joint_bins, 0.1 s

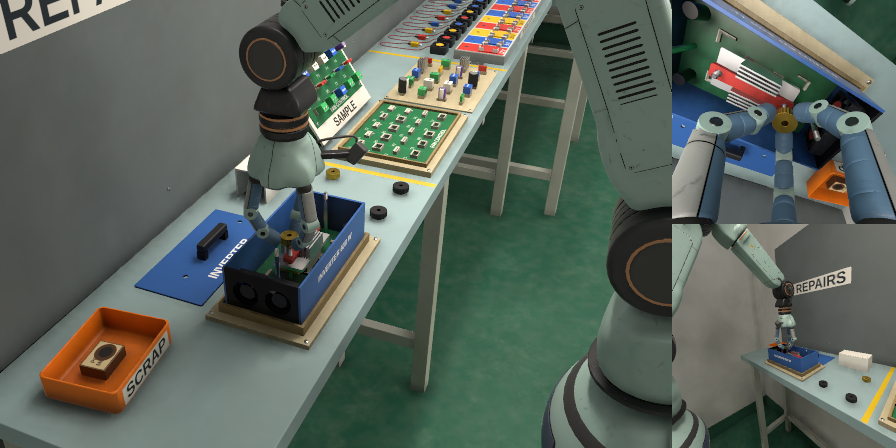R joints -1 8 111 0 50 -89, 407 6 90, -1 0 -100, 0 100 0, 19, tips 0 -17 146, 16 9 146, -15 9 146. Torso joints 148. Base. Camera 48 700 613, 33 -77 -54, -92 -39 0

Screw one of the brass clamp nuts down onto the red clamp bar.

128 129 128 128 127 128 8 128 128 128 128 128 128 128 128 128 128 128 128 128
